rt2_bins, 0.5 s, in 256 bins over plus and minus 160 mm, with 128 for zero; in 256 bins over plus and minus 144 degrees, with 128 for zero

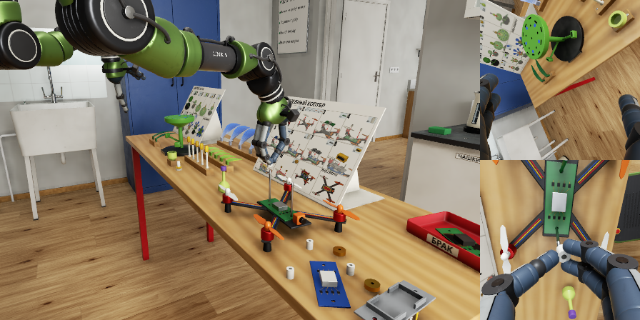R 592 -120 931, -6 1 -100, -100 4 6, 2, tips 0 -9 144, 12 12 146, -12 8 146. L 482 495 1065, 59 41 -70, -58 -39 -72, 126, tips 0 75 145, 12 -74 147, -12 -74 147. Base. Camera 52 -688 1148, 59 76 -27, 79 -62 -1

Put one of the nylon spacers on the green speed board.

0 129 128 126 128 128 128 255 128 128 128 128 128 128 128 128 128 128 128 128 128 128 128 0 128 128 128 128 128 128 128 128 128 128 128 128
